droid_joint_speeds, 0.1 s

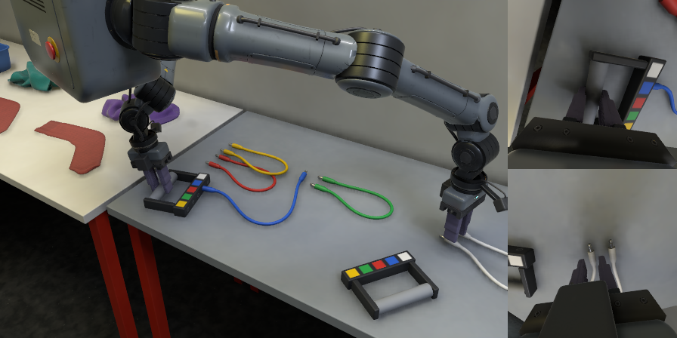R joints 78 54 -119 49 -55 19 3, 489 -595 839, -1 0 -100, 100 0 -1, 25. L joints 61 3 -127 125 -69 -56 62, 113 19 819, 10 -18 -98, 51 -84 20, 27. Torso joints 486. Base. Camera -376 -987 1589, 52 65 -55, 77 -64 -4

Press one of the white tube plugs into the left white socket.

[-0.19, -0.14, 0.00, -0.24, 0.13, 0.10, 0.00, 0.74, 0.00, 0.00, 0.00, 0.00, 0.00, 0.00, 0.00, 1.00, 0.000, 0.000, 0.000, 0.00]
